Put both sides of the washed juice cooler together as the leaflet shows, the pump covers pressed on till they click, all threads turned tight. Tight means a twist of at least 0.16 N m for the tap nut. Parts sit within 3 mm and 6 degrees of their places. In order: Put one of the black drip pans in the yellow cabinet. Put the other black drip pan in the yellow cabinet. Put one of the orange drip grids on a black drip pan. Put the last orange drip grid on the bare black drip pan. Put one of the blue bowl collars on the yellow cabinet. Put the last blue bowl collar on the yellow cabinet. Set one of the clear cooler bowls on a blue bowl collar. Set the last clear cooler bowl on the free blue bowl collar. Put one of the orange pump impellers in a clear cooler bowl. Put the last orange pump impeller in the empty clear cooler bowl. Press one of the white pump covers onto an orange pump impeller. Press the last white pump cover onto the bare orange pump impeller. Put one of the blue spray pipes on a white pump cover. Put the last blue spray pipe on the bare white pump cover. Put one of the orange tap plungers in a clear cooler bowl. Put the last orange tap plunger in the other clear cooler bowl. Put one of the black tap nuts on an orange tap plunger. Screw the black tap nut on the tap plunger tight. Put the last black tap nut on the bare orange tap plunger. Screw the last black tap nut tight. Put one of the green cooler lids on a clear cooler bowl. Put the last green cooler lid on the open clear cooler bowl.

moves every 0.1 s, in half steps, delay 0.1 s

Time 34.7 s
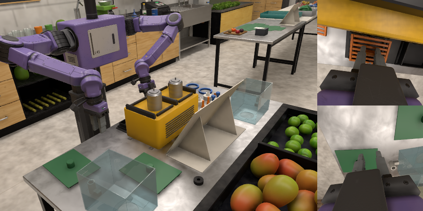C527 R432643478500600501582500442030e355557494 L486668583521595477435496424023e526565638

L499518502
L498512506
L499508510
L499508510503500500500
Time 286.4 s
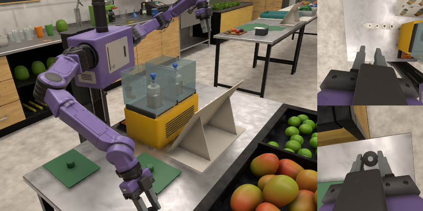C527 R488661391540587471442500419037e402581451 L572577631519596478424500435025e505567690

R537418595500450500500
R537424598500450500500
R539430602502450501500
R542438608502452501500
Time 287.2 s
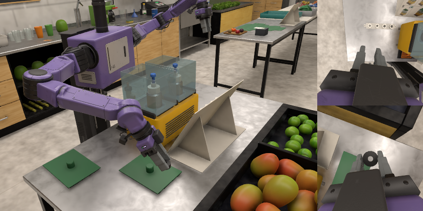C527 R501642423549587494489499401037e395578452 L572577631519596478424500435025e505567690

R531508587503474500500
R523526562500482500500
R514536539
R509532521500494500500
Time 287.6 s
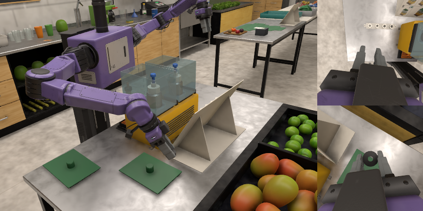C527 R505644434550587500501500400037e398578451 L572577631519596478424500435025e505567690

hold
hold
hold
hold
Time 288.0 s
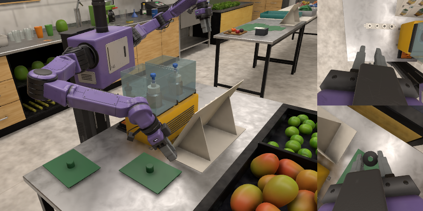C527 R506647435550587501502500400037e399578451 L572577631519596478424500435025e505567690

hold
B499500496
B498500488
B497500479
R496500499 B496500471
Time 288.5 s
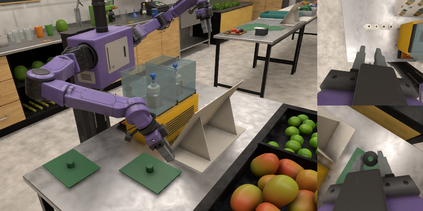C527 R501647433550587500499500400037e394578452 L572577627518596477422500437025e508567688

L498498496 B495500464
L500500497 B494500457
R497500497 L500500497 B492500450
B491500443
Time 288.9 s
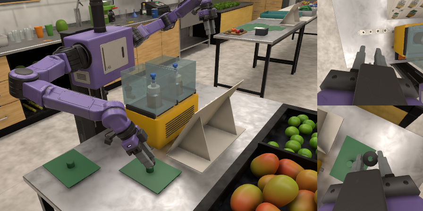C527 R479647425549587494487500401037e376578457 L574577609515596475415500447025e517567677

B490501437
R497500500500502500500 L498498499 B490501431
R497500500 B489501427
B489501424
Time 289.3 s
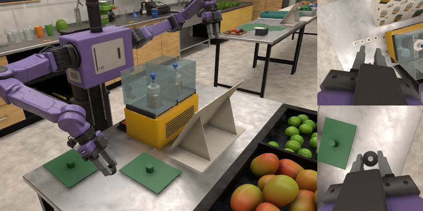C527 R442647419547587484468500405037e347578470 L571577580510596473406500465025e529566658

B488501420
B487501417
B487501414
B487501413
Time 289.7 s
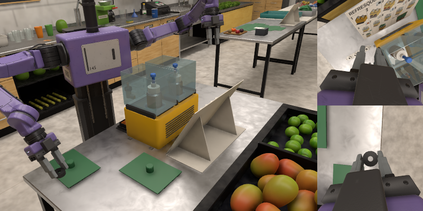C527 R397647421542587473446500416037e317578493 L561577546503596471401500488025e539566632

L498500499 B487501413
B487501414
B487501415
B487501416
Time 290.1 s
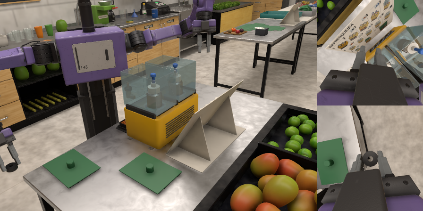C527 R352647434534587464427500432037e292578524 L542577514496596471401500513025e542566603

B488501419
B489501423
L502500501 B489501427
B490501432
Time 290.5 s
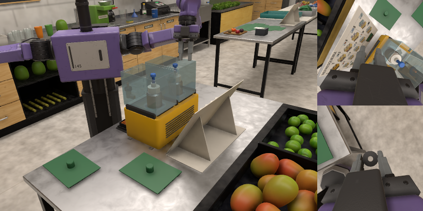C527 R315647455525587457413500450037e277578557 L518577491490596473406500535025e538566578

B491501437
B492501443
R501500498 L503500500 B492501449
B493501457
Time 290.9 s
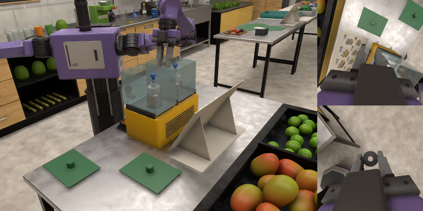C527 R291647477517587453406500466037e271578583 L497577477485596475414500551025e532566559

L504500501 B495501465
R503498500 B496501472
R503500497 B497501479
L502500501 B498501487
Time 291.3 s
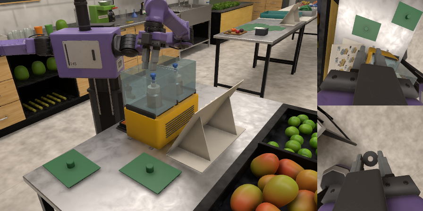C527 R280647489513587452403500474037e270578596 L486577472483596476418500558025e527566551

R503500497500498500500 L503500503 B499501496
B499501505
B499501513
B497501522
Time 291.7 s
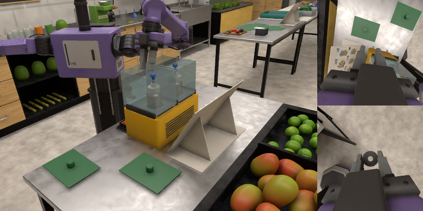C527 R281647488514587452404500472037e270578595 L487577473483596476418500557025e528567552

R503498500 B496500530
B494500538
R503498500 L503498503 B493500545
L503500503 B492500552
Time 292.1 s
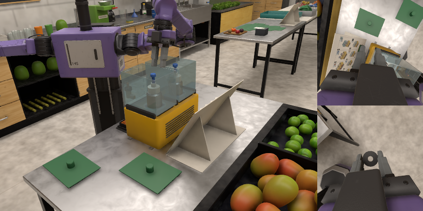C527 R295647478518587454407500463037e273578584 L501577484486596475413500549025e533567567

B491500560
R503500500 B490500566
B489500571
R503498500 L500498503 B489500576
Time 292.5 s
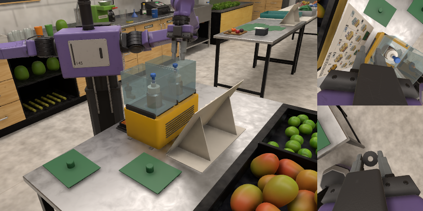C527 R321647464526587458415500447037e280578564 L523578507490596472405500533025e540567594

B488500581
L502500501 B487499585
L502500501 B486499588
B486499590
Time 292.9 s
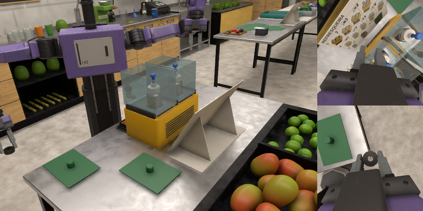C527 R357647454535587465430500429037e295578542 L544578542497596471401500510025e540567631

B486499591
B486499592
R500500500 B486499591
B486499590
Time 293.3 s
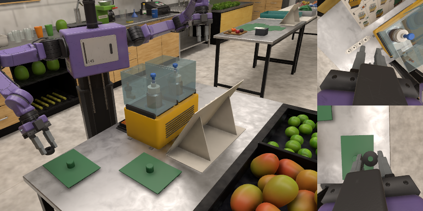C527 R399647452543587475450500414037e316578522 L557577584504596471401500485025e532567669

B487499587
B487499585
B488499580
B488499576
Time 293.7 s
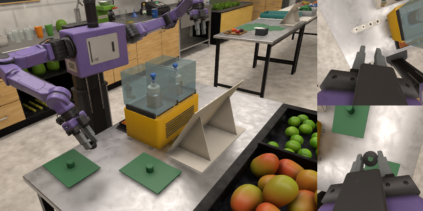C527 R437647460547587486471500404037e340578508 L560577626511596473408500462025e515567702

B489500570
R497500500 B490500565
B491500558
L500500497 B492500552
